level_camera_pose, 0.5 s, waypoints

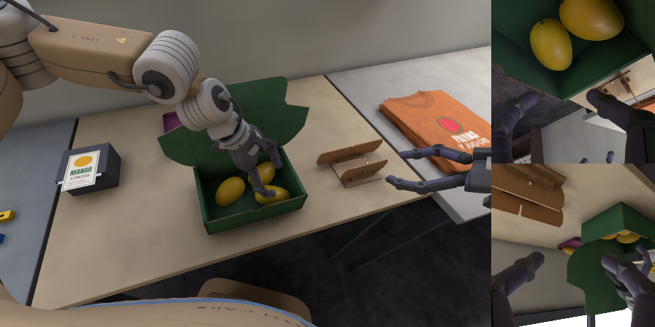R 315 351 258, -60 62 51, -65 0 -76, 63, tips 0 -40 146, 0 40 147. L 67 407 283, 56 83 4, 26 -22 94, 54, tips 0 23 145, 0 -47 147. Base. Head 13 52. Camera 526, 0 80 61, 100 0 0
R579588315440562551435500424063t500500500i500500500 L517602321556583504526478594054t500500500i500500500 B500500500 E500500

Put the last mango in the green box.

R579588314441562551435500424064i500501500 L517602321556583503526479594054 B499515451
